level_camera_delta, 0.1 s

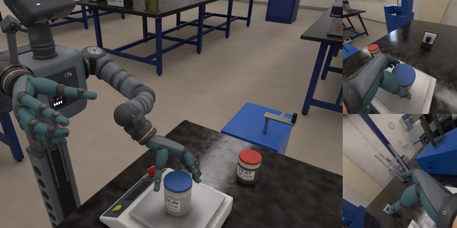R -157 234 407, 97 21 -13, -12 -9 -99, 96, tips 15 -12 123, 21 106 124, 4 106 125, -13 107 122, -28 104 102. L 18 530 535, 16 82 -55, -96 0 -29, 96, tips 15 9 124, 21 -102 125, 4 -103 125, -13 -104 122, -28 -101 104. Camera 1594, 0 52 86, 100 0 0

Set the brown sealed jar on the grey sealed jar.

R500500501 L512469525500498499500t500504499i500498499m500496500r500496500l499497499
